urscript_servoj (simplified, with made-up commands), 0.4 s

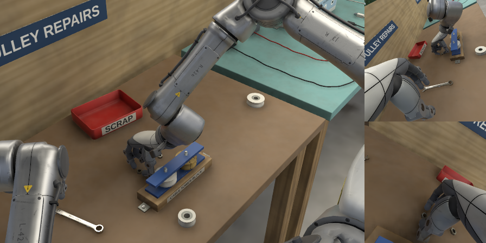R joints 113 24 -124 91 -120 40 -60, 653 22 8, 6 13 -99, 100 -4 6, 11, tips 16 31 122, 18 71 124, 7 47 77, -11 44 69. L joints 43 77 -23 117 98 -72 -8, 586 324 181, 0 0 -100, -58 82 0, 47, tips 13 -19 134, 26 -82 135, 6 -82 135, -11 -44 71. Torso joints 669. Base. Camera 6 628 861, 50 -61 -61, -77 -64 1
right: servoj([1.9669, 0.4117, -2.1618, 1.5959, -2.0898, 0.6908, -1.0505])
right: rq_move(228)
right: set_thumb([0.016, 0.031, 0.122])
right: set_index([0.018, 0.071, 0.124])
right: set_middle([0.007, 0.047, 0.077])
right: set_ring([-0.011, 0.044, 0.069])
left: servoj([0.7564, 1.3362, -0.4014, 2.0426, 1.7061, -1.2558, -0.1334])
left: rq_move(138)
left: set_thumb([0.013, -0.019, 0.134])
left: set_index([0.026, -0.082, 0.135])
left: set_middle([0.006, -0.082, 0.135])
left: set_ring([-0.011, -0.044, 0.071])
set_torso([0.669])
set_base([0.000, 0.000, 0.0000])

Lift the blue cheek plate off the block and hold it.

right: servoj([1.9742, 0.4157, -2.1614, 1.5981, -2.0801, 0.6893, -1.0582])
right: rq_move(224)
right: set_thumb([0.016, 0.030, 0.122])
right: set_middle([0.006, 0.046, 0.079])
right: set_ring([-0.011, 0.043, 0.071])
left: servoj([0.7570, 1.3334, -0.4072, 2.0565, 1.6890, -1.2494, -0.1048])
left: rq_move(140)
left: set_thumb([0.014, -0.019, 0.134])
left: set_ring([-0.011, -0.044, 0.072])
